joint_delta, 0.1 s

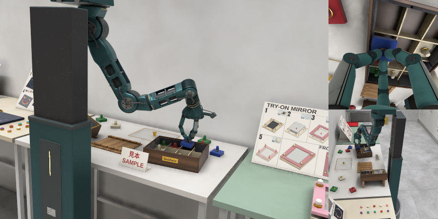R joints 71 23 91 35 -96 132, 285 -388 101, -1 10 -100, -98 19 3, 7, tips 0 -12 152, 10 6 152, -11 6 152. Torso joints 770. Base. Camera -971 -890 538, 87 44 -23, 46 -88 6

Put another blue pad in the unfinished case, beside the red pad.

R498495486498517490493t500510495i486492492m513492492
